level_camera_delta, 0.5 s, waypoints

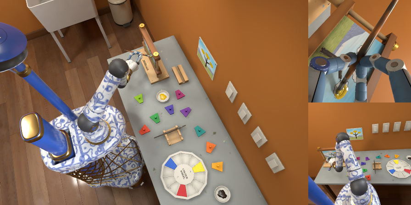R -205 1301 975, 41 10 90, -5 -99 14, 4, tips 0 -14 145, 5 6 142, -5 6 142. Base. Camera 2285, -7 90 43, 100 8 0

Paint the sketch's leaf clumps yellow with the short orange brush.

R496505511500500500502t500519489i483487485m517487486
